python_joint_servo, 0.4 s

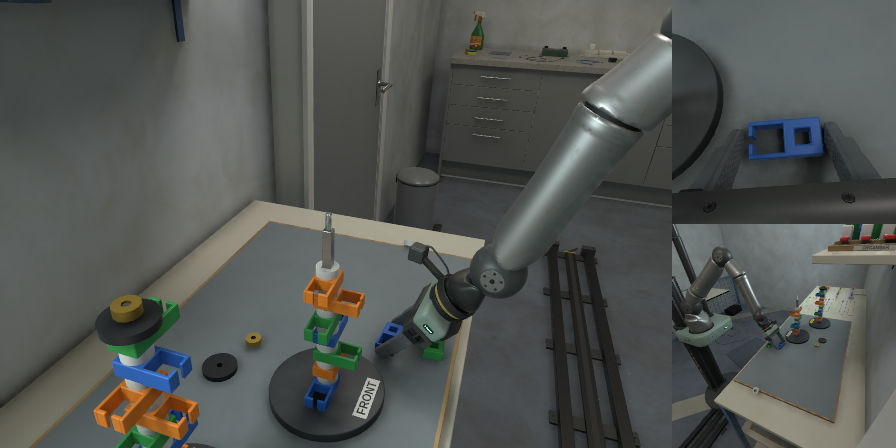R joints -25 41 -10 120 31 -19 -6, 598 105 29, 64 -8 -77, -12 -99 0, 70. Torso joints 573. Base. Camera 496 734 566, 27 -84 -46, -95 -32 2
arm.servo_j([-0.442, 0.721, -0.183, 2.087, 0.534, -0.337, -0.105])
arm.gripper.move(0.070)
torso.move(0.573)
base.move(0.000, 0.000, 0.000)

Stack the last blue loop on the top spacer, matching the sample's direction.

arm.servo_j([-0.448, 0.711, -0.190, 2.090, 0.538, -0.330, -0.109])
arm.gripper.move(0.051)
